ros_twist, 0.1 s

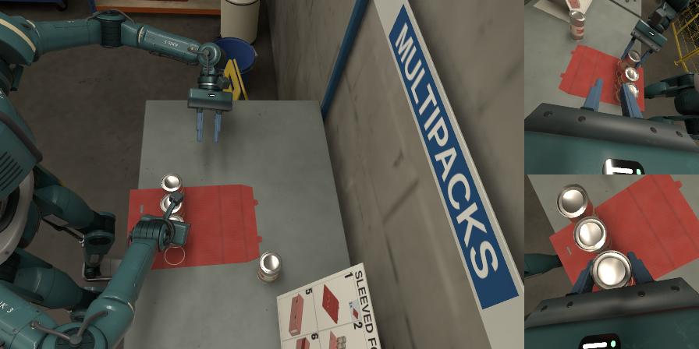R 406 -49 913, 13 49 -86, 96 -27 -1, 56. L 496 148 1022, -8 -82 -56, -98 -3 18, 32. Base. Camera 513 -471 1878, 12 50 -86, 99 -8 9

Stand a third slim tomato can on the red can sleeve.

right_twist: {linear: {x: -0.002, y: 0.032, z: -0.039}, angular: {x: 0.00, y: 0.00, z: 0.00}}
right_gripper: {position: 0.045}
left_twist: {linear: {x: 0.000, y: 0.000, z: 0.000}, angular: {x: 0.00, y: 0.00, z: 0.00}}
left_gripper: {position: 0.032}
cmd_vel: {linear: {x: 0.000, y: 0.000}, angular: {z: 0.00}}
